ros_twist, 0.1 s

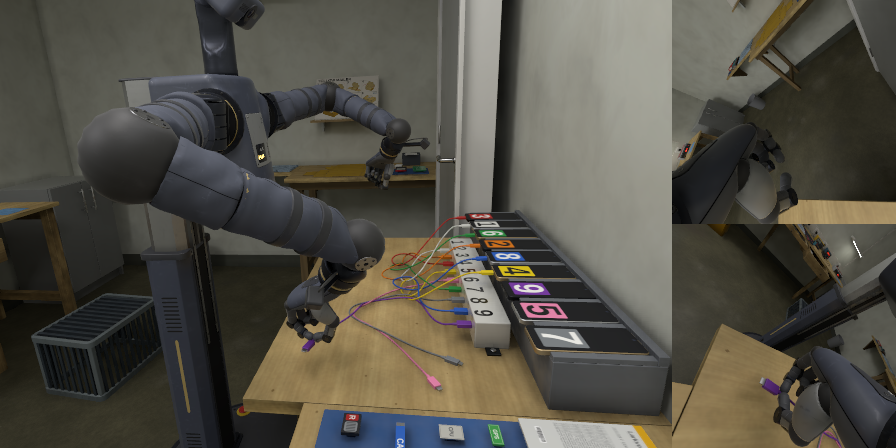R 271 -318 44, 8 17 -98, -91 42 0, 0, tips 17 38 107, 19 51 108, 6 45 64, -10 43 57, -22 41 52. L 387 414 149, -18 -6 -98, 35 -94 0, 6, tips 18 -32 106, 18 -62 108, 6 -44 74, -10 -40 66, -22 -39 60. Base. Camera 388 -951 432, -11 96 -28, 99 10 -5

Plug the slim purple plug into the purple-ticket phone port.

right_twist: {linear: {x: 0.087, y: 0.034, z: 0.042}, angular: {x: 0.01, y: -0.01, z: 0.94}}
right_gripper: {position: 0.000}
right_thumb: {thumb_x: 0.000, thumb_y: 0.010, thumb_z: -0.010}
right_index: {index_x: 0.000, index_y: -0.010, index_z: -0.010}
right_middle: {middle_x: 0.000, middle_y: 0.000, middle_z: 0.000}
right_ring: {ring_x: 0.000, ring_y: 0.000, ring_z: 0.000}
right_little: {little_x: 0.000, little_y: 0.000, little_z: 0.000}
left_twist: {linear: {x: 0.000, y: 0.000, z: 0.000}, angular: {x: 0.00, y: 0.00, z: 0.00}}
left_gripper: {position: 0.006}
left_thumb: {thumb_x: 0.000, thumb_y: 0.000, thumb_z: 0.000}
left_index: {index_x: 0.000, index_y: 0.000, index_z: 0.000}
left_middle: {middle_x: 0.000, middle_y: 0.000, middle_z: 0.000}
left_ring: {ring_x: 0.000, ring_y: 0.000, ring_z: 0.000}
left_little: {little_x: 0.000, little_y: 0.000, little_z: 0.000}
cmd_vel: {linear: {x: 0.000, y: 0.000}, angular: {z: 0.00}}
